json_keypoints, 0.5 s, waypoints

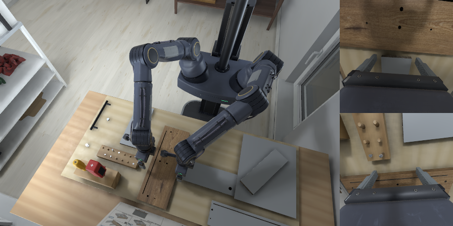R 601 -240 54, 0 0 -100, -100 2 0, 110. L 605 -62 53, -1 0 -100, -100 1 1, 110. Base. Camera 860 -32 988, -48 -17 -86, -30 95 -2
{"right": {"points": [600.4, -240.5, 174.2, 665.6, -241.5, 54.4, 535.6, -238.8, 54.1]}, "left": {"points": [606.2, -62.4, 173.2, 540.6, -61.1, 53.7, 670.3, -63.0, 52.8]}, "base": [0.0, 0.0, 0.000]}

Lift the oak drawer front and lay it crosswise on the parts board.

{"right": {"points": [599.9, -237.7, 159.5, 665.3, -238.8, 39.8, 535.3, -236.0, 39.3]}, "left": {"points": [606.5, -64.9, 158.7, 541.0, -63.6, 39.1, 670.6, -65.5, 38.3]}, "base": [0.2, -0.2, 0.000]}
